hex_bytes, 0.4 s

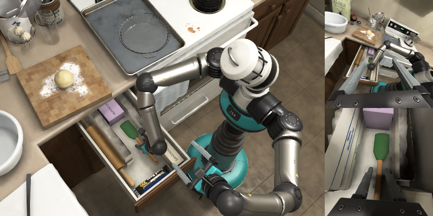R -40 1570 642, -35 84 41, 77 1 64, 36. L 112 1036 385, -44 49 75, 62 -44 65, 80. Camera 1585, 3 88 47, 100 -4 0

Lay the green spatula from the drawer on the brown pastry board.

800800800800800800FFF800800800800800800000
